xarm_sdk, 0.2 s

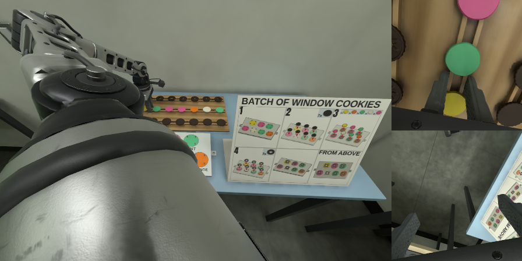R 305 -153 400, 0 0 -100, 0 100 0, 110. L 183 657 22, 0 -1 -100, -56 -83 0, 24. Base. Head 57 50. Camera 82 65 498, 35 54 -77, 84 -54 0
right.set_servo_cartesian([305.2, -152.5, 400.2, 180.0, 0.0, 180.0])
right.set_gripper_position(850)
left.set_servo_cartesian([183.2, 657.3, 22.0, 179.7, -0.5, -34.2])
left.set_gripper_position(183)
base.move(0.0, 0.0, 0.0)
head.move(57.0, 50.0)

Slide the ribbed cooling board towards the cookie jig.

left.set_servo_cartesian([179.3, 660.6, 22.0, 179.8, 0.2, -34.0])
left.set_gripper_position(81)
base.move(-0.1, 0.0, 0.0)
head.move(57.0, 49.9)
